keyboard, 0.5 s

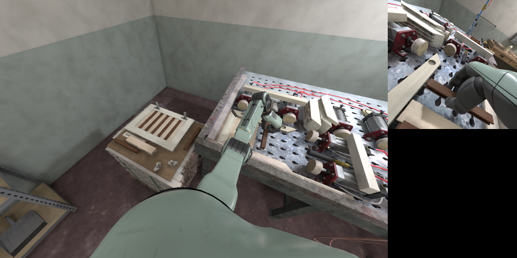R 477 647 544, 5 99 11, 89 1 -46, 19, tips 20 37 148, 31 75 150, 8 76 149, -14 52 67. Base. Head -15 50. Camera 1520, 0 77 64, 100 0 0

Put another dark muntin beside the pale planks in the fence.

> d2 f9 s1 x15
